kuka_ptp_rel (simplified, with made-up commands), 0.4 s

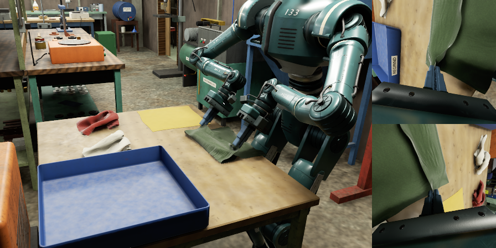R joints 39 44 -97 135 -5 -91 4, 321 -131 36, 64 0 -77, 77 1 64, 2. L joints 52 38 -105 137 6 -96 12, 315 109 54, 60 -1 -80, -80 0 -60, 2. Torso joints 433. Base. Camera 873 958 518, -37 -85 -37, -92 40 2

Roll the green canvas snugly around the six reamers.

R: GRIP(0.0)
L: PTP_REL {A1 -1.54, A2 -0.32, A3 -2.15, A4 -0.73, A5 -4.57, A6 -0.23, A7 1.16}
L: GRIP(0.0)
